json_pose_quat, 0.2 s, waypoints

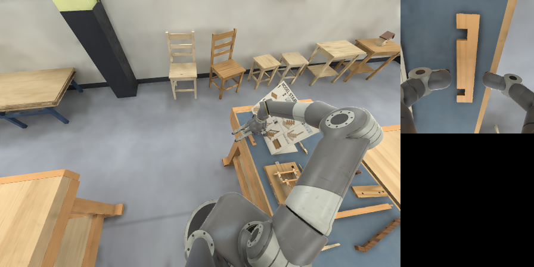R 631 239 31, 0 1 -100, -77 64 1, 39, tips 0 -32 158, 30 125 157, 0 30 160, -30 125 157. Base. Camera -6 200 867, 42 33 -84, 62 -78 0
{"arm": {"position": [0.631, 0.239, 0.031], "rotation": [0.001, -0.427, 0.904, 0.003], "gripper": 0.039, "thumb": [0.000, -0.032, 0.158], "index": [0.030, 0.125, 0.157], "middle": [0.000, 0.030, 0.160], "ring": [-0.030, 0.125, 0.157]}, "base": [0.000, 0.000, 0.000]}

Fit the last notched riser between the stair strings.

{"arm": {"position": [0.631, 0.240, 0.016], "rotation": [0.000, -0.432, 0.902, 0.002], "gripper": 0.040, "middle": [0.000, 0.030, 0.161]}}
